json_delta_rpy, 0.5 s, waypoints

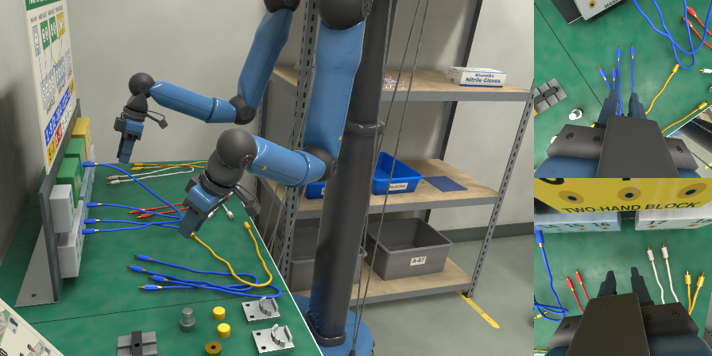R 562 -160 121, 28 5 -96, 16 -99 -1, 29. L 424 335 145, 34 -31 -89, -67 -74 0, 24. Base. Camera 528 1146 613, -29 -87 -39, -96 28 7

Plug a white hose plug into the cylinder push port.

{"right": {"position": {"x": 18.2, "y": -110.3, "z": -60.0}, "rotation": {"roll": 0.9, "pitch": -7.9, "yaw": 4.7}, "grip": 0.34}, "left": {"position": {"x": 0.2, "y": -0.1, "z": -0.1}}, "base": {"forward": 0.2, "left": -0.1, "turn_left": 0.0}}
